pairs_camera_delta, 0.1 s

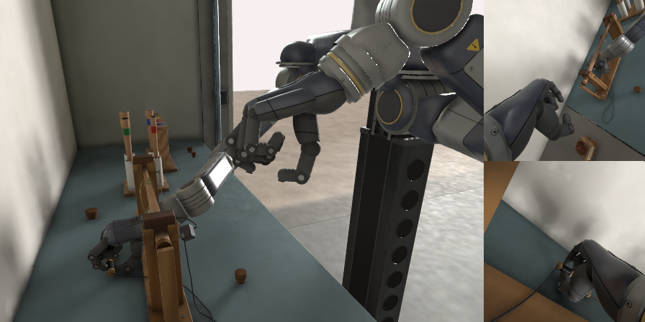R -281 231 660, -44 89 14, -81 -33 -48, 2, tips 18 34 106, 18 57 108, 6 45 63, -10 43 56, -22 42 51. L 28 24 386, -20 96 20, 95 24 -20, 15, tips 17 -26 106, 17 -68 108, 6 -43 74, -10 -40 66, -22 -39 60. Base. Camera 449, 0 -94 -33

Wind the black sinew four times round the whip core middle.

R: position x=-1 y=+8 z=+2 rotation rx=+1.3 ry=+0.8 rz=-2.5 grip=-2 thumb thumb_x=+1 thumb_y=+9 thumb_z=-5 index index_x=+2 index_y=-10 index_z=-5 middle middle_x=+0 middle_y=-1 middle_z=+1 ring ring_x=+0 ring_y=-1 ring_z=+0 little little_x=+0 little_y=+0 little_z=+0 | L: position x=+0 y=+0 z=+0 rotation rx=+0.0 ry=+0.0 rz=-0.1 grip=+1 thumb thumb_x=+0 thumb_y=+1 thumb_z=+0 index index_x=+0 index_y=-1 index_z=+0 middle middle_x=+0 middle_y=+1 middle_z=-1 ring ring_x=+0 ring_y=+0 ring_z=+0 little little_x=+0 little_y=+0 little_z=+0 | base forward=+0 left=+0 turn_left=+0.0
